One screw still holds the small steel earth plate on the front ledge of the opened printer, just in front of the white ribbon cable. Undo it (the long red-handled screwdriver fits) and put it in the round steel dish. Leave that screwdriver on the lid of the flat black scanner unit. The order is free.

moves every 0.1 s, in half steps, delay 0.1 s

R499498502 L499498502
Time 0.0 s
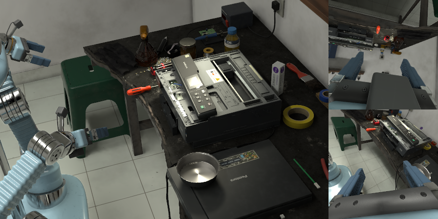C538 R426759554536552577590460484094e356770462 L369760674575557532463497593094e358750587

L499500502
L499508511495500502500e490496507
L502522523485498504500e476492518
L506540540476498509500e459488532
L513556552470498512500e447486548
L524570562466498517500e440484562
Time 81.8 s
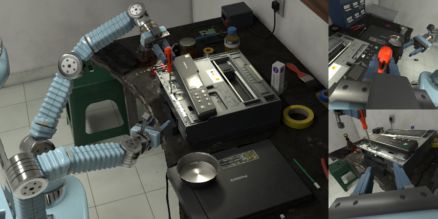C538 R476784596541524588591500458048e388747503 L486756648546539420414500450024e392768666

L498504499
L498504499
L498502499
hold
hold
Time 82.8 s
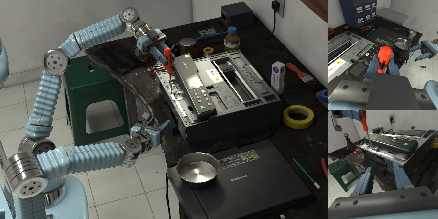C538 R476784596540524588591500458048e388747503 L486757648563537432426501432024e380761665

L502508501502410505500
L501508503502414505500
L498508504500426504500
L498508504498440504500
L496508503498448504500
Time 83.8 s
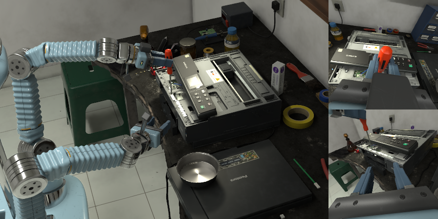C538 R476784596541524588591500458048e388747503 L487757649590538524525502403024e355748645

L496508505495436502500
L496508505496430500500
L496508503496426500500
L498508504496426500500
L499508502498428499500
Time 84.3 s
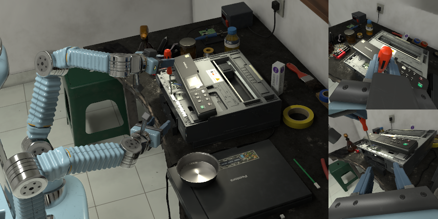C538 R476784596541524588591500458048e388747503 L486757650564538567572501431024e379754652

L497508501498440499500
L497506501498456499500e567520445
L498494504498476499500
L500482504498496499500e499492478
L503478504498536499500
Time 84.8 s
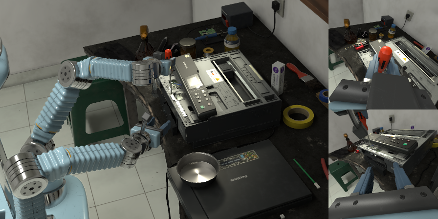C538 R477784596541524588591500458048e388747503 L486757650534538586593501462024e401760640

L501480498498574499500
L499488497498598499500
L501492494497602501500
L502494492499594502500
L501490494497582501500
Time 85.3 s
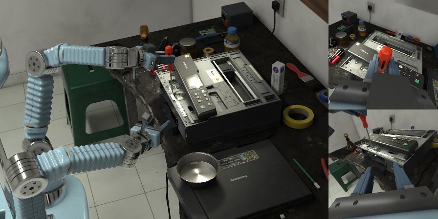C538 R476783596540524588591500458048e388747503 L487754650579539547551501414024e372751650

L500490496498570499500
L500490496499560497500
L498494495501554498500
L497494496501554498500
L497496496499554497500
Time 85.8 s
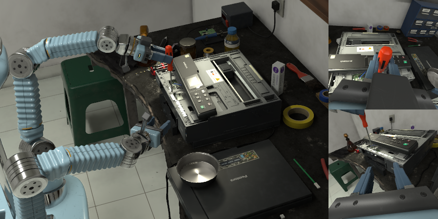C538 R476784596540524588591500458048e388747503 L487754649592540498498500400024e356748647

L497500496498564499500
L495502496500582500500
L494502495499598497500
L492500494497592496500
L494500495499578497500
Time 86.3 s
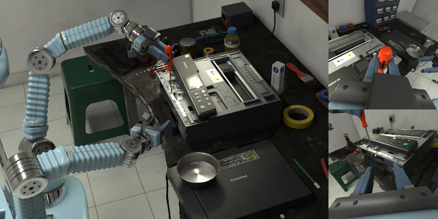C538 R476784596541524588591500458048e388747503 L487754648571539442437500422024e368753657

L494500495500562500500
L495506496500538500500
L497510496
L495502496500504500500
hold
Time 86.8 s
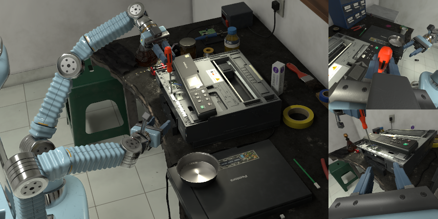C538 R476784596540524588591500458048e388747503 L486756648547538421414500449024e391767666

hold
L498498499
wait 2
L498500499
L497502501
L497504501
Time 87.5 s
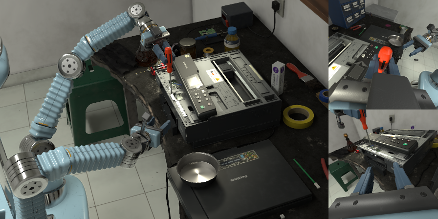C538 R476784596541524588591500458048e388747503 L486756648546539420414500450024e392767666

L496504498
hold
L499502497
hold
hold
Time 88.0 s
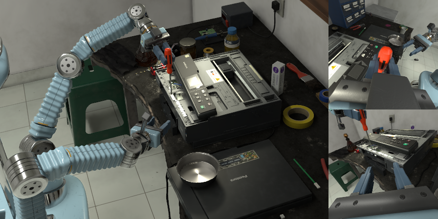C538 R476784596540524588591500458048e388747503 L486757648546538420414500450024e391767667

L498504499502488501500
L498508499502474501500
L500508500502452501500
L503508499501434503500
L504508500502418505500
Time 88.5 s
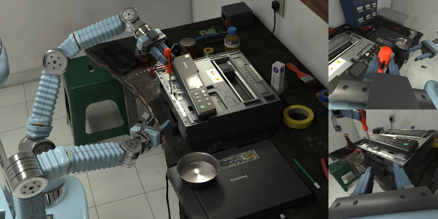C538 R476784596540524588591500458048e388746503 L486757648563537432427501432024e379760664

L504508502502410505500
L501508503500416504500
L498508504498428504500
L498508504498440504500
L498508504498450504500
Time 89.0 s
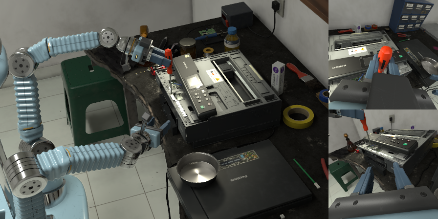C538 R476784596540524588591500458048e388746504 L487757648592538487485501401024e355748648

L498508504498452504500
L498508504497454505500
L498508504496454505500
L498508504496452505500
L498510504496444505500e572522549
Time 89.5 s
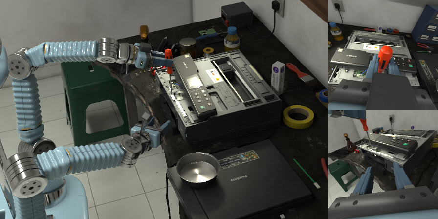C538 R476784596541524588591500458048e388746503 L487757649590537523524501403024e355747645

L498510504496436503500e608534557
L497510507494428499500
L496510505496426500500
L498508504496424500500
L499510502498430499500
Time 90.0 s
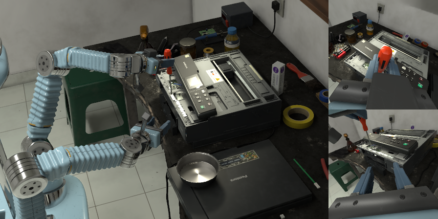C538 R476784596541524588591500458048e388747503 L486757650563538567572501431024e380754653

L499510502498442499500
L499506502498456499500e566520445
L500494504497474501500
L500482504498496499500e499492478
L501478503496536498500
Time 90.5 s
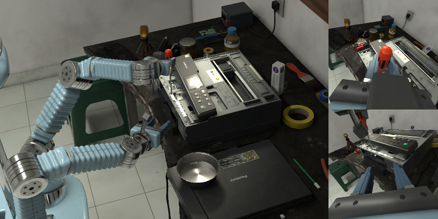C538 R477784596541524588591500458048e388747503 L486757650534539586593501463024e402760640

L498480499499574497500
L499488497498596499500
L503492495499600502500
L503492493499592502500
L503492495497580501500
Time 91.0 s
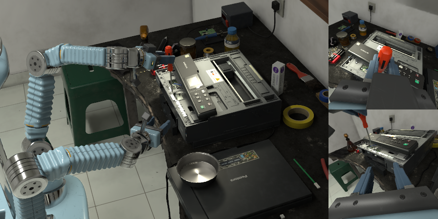C538 R476783596540524588591500458048e388747503 L487754650579539548552501414024e373751650

L500490496498568499500
L500492496499560497500
L497492496499556497500
L497494496499552497500
L497494496501554498500
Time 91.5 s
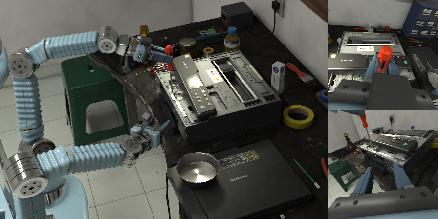C538 R476784596540524588591500458048e388747503 L487754649592540499499500400024e356748647

L497498496501560498500
L495500496500578500500
L494502495498594499500
L493502497499594497500
L494500495499580497500
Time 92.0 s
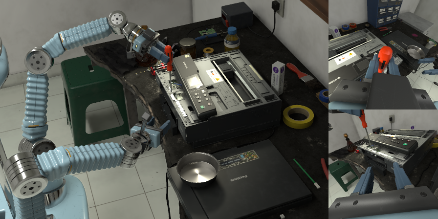C538 R476784596541524588591500458048e388747503 L487754649574540445440499420024e367753657

L494498493498568499500
L495504496500544500500
L496510498500520500500
L495504497
hold
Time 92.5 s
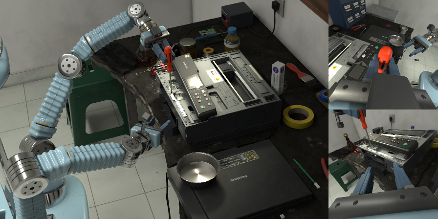C538 R476784596540524588591500458048e388747503 L486756648547539420414500449024e392767667

hold
L499498497
hold
L499498497
L499500497
L497502496
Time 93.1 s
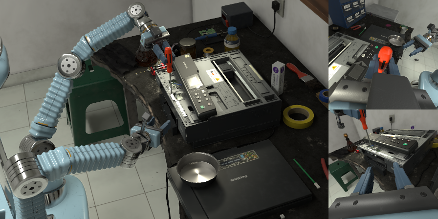C538 R476784596541524588591500458048e388747503 L486756648547539421414500449024e392767667

L497504496
L499504497
hold
L499500497
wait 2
L498504499500490500500
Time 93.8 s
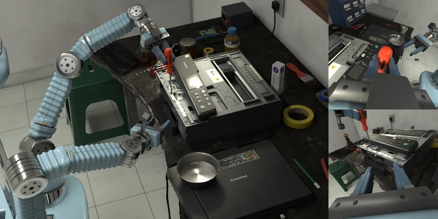C538 R476784596540524588591500458048e388747503 L486757648547539421414500449024e391767667

L499508502500476500500
L500508500499454502500
L504508500500434504500
L504508500502416505500
L504508502502408505500
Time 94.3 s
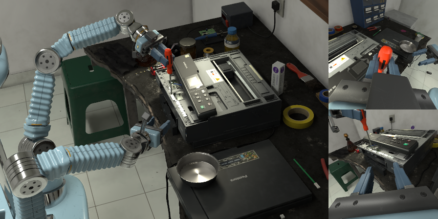C538 R476784596540524588591500458048e388746503 L486757648572537441436501423024e373757662

L500508504500416504500
L498508504498428504500
L498508504498438504500
L496508503498448504500
L498508504497452505500
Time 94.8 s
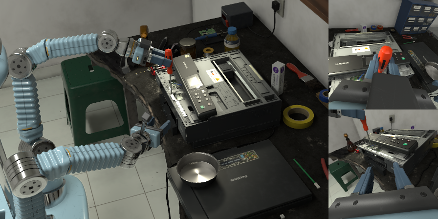C538 R476784596540524588591500458048e388746504 L487757648593538496495501400024e354748646

L498508504496454505500
L498508504496454505500
L498508504496452503500
L496510503496446505500
L496510503495438502500
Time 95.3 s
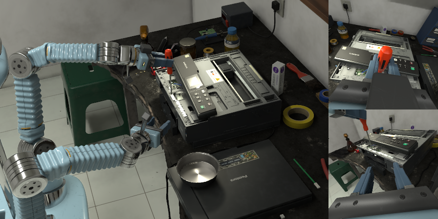C538 R476784596541524588591500458048e388746503 L487757649587537532534502406024e357748647

L496510505495430502500
L496510503496426500500
L498508504496426500500
L498508504496428498500
L498510504496442498500
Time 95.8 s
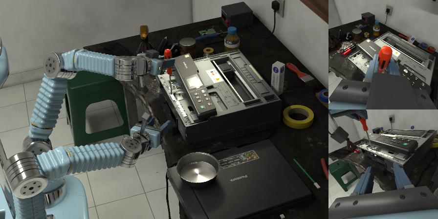C538 R476784596541524588591500458048e388747503 L486757650554538575581501441024e387756650

L499506502498458499500
L501494503497476501500e533510458
L501482503497496501500
L501478503498536499500
L500482500499574497500
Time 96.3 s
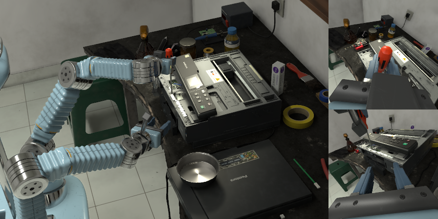C538 R477784596541524588591500458048e388747503 L486756650537539584592501460024e401760639

L499488497498596499500
L501492494497600501500
L503494493499592502500
L503492495498580499500
L501490494498568499500
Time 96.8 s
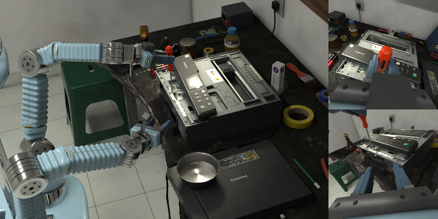C538 R476783596540524588591500458048e388747503 L488754650585540536538501408024e365750650

L498490495499560497500
L497492496499556497500
L496494498499552497500
L497496496501552498500
L497500496500560500500
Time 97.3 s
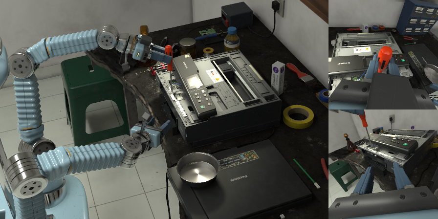C538 R476784596540524588591500458048e388747503 L487754649591540491490499401024e356748647

L496500494500582500500
L494502495499598497500
L493500497497594496500
L493498497499580497500
L494500495500566500500
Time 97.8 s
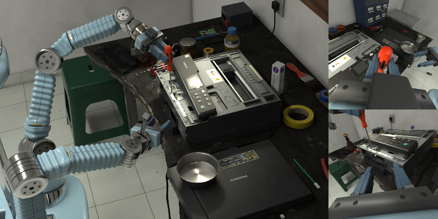C538 R476784596541524588591500458048e388747503 L486754648564539434429500430024e374757661

L495506496500542500500
L499510497
hold
hold
L498498499
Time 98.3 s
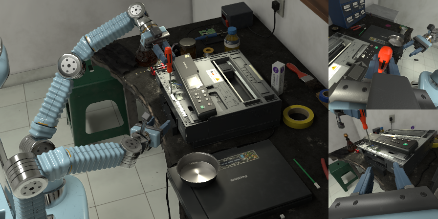C538 R476784596540524588591500458048e388747503 L486756648547539420414500450024e392768667

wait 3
L498500499
L496502498
L496504498
L496504498
L499502497
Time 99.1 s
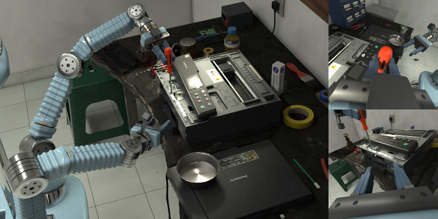C538 R476784596540524588591500458048e388747503 L486757648547539420414500449024e391767667

hold
hold
L498504499500490500500
L500508500500476500500
L500508500500454500500
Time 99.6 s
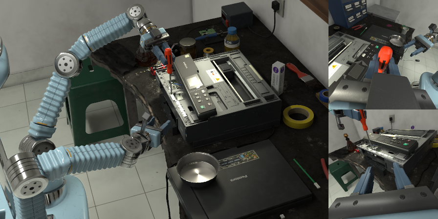C538 R476784596540524588591500458048e388747503 L486757648550538422416500446024e389766667

L503508499501434503500
L504508500502416505500
L504508502501408507500
L501508503499414506500
L498508504500424504500
